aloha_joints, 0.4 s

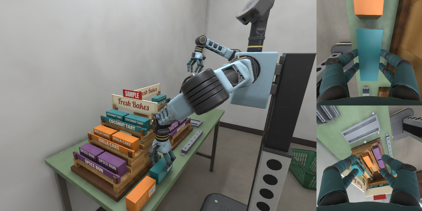R joints 105 69 -79 105 109 -100 -117, 444 -278 412, 9 23 -97, -93 37 0, 54, tips 18 -35 131, 19 35 131, -19 34 131, -19 -35 131. L joints 72 85 -111 117 68 -56 -140, 327 368 44, 0 0 -100, 100 0 0, 42, tips 19 29 131, 19 -29 131, -19 -29 131, -19 29 131. Torso joints 763. Base. Camera 4 895 532, 52 -80 -31, -84 -54 0
[1.259, 1.479, -1.943, 2.048, 1.184, -0.984, -2.449, 0.37, 0.019, 0.029, 0.131, 0.019, -0.029, 0.131, -0.019, -0.029, 0.131, -0.019, 0.029, 0.131, 1.829, 1.210, -1.373, 1.839, 1.909, -1.746, -2.043, 0.48, 0.018, -0.035, 0.131, 0.019, 0.035, 0.131, -0.019, 0.034, 0.131, -0.019, -0.035, 0.131, 0.763, 0.000, 0.000, 0.000]

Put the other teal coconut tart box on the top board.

[1.399, 1.655, -1.753, 2.259, 1.351, -1.282, -2.452, 0.24, 0.019, 0.021, 0.129, 0.019, -0.015, 0.127, -0.019, -0.015, 0.127, -0.019, 0.014, 0.127, 1.829, 1.211, -1.373, 1.839, 1.909, -1.746, -2.044, 0.48, 0.018, -0.035, 0.131, 0.019, 0.035, 0.131, -0.019, 0.034, 0.131, -0.019, -0.035, 0.131, 0.763, 0.000, 0.000, 0.000]
